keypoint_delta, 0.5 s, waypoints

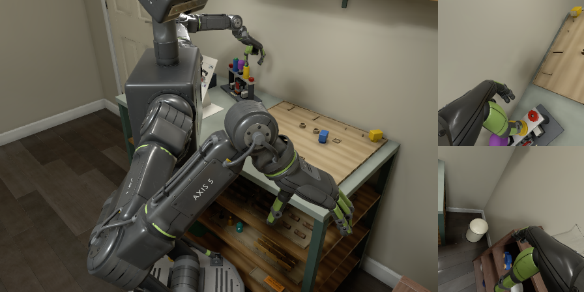R 146 442 437, 0 100 0, 100 0 -1, 96, tips 15 -12 123, 21 106 124, 4 106 125, -13 107 122, -28 104 102. L 160 589 1627, -2 100 6, -96 0 -28, 48, tips 15 -14 125, 24 -78 126, 6 -78 125, -10 -40 66, -21 -39 59. Base. Camera 801, -1 55 84, 100 1 0

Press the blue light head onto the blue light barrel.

R501500500t500500500 L598545336506496546501497505t500497500i500502500m500502500r499500500l500500500 B500500500
